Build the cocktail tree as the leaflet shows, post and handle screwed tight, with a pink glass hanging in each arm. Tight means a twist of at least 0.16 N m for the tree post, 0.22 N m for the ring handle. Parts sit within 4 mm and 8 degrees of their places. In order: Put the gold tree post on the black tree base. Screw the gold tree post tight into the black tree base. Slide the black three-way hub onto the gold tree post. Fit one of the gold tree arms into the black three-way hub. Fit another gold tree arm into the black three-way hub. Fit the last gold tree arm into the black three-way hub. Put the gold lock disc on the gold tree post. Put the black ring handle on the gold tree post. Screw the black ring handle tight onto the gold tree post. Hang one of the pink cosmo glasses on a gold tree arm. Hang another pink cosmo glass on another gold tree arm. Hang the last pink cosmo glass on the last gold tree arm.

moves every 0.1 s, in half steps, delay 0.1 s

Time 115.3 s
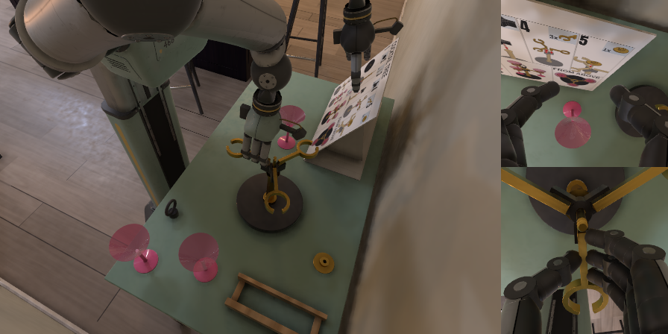C554 R512637359495600495459494409002t500488645i523509646m500508647r477508647e482522311 L576613404526595483471491405050t500535645i523401632m500467646r477398629e557528488

R496504498500494500500
R496504500
R498504500
R498506500
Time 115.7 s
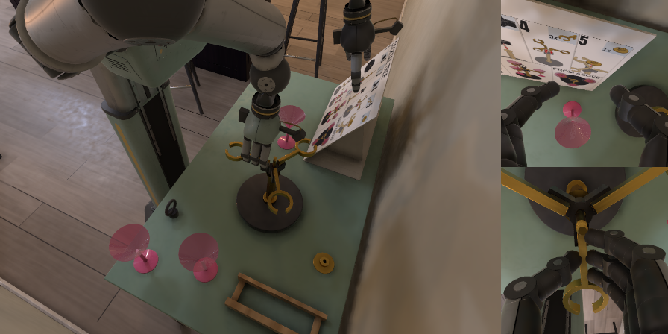C554 R512638359495600495462494408002t500488645i523509646m500508647r477508647e483522311 L576613404526595483471491405050t500535645i523401632m500467646r477398629e557528488

hold
R498498500
hold
hold
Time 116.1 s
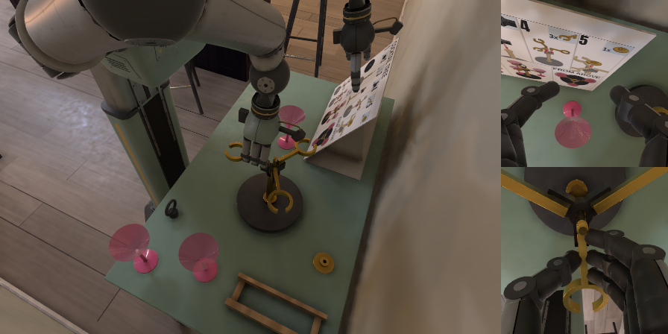C554 R512638359495600495462494408002t500488645i523509646m500508647r477508647e483523311 L576613404526595483471491405050t500535645i523401632m500467646r477398629e557528488

hold
hold
hold
Rt500509497i500494498m500494498r500494498
Rt500501500i500499500m500499500r500499500
